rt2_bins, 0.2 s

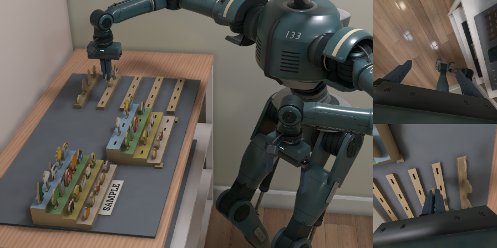R 384 -555 118, 0 0 -100, 66 -75 0, 4. L 369 282 130, 0 0 -100, 0 -100 0, 110. Base. Camera 1393 1149 1129, -53 -66 -53, -77 64 -2

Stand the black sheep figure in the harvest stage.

0 142 169 158 128 128 128 255 128 128 128 128 128 128 0 128 128 128
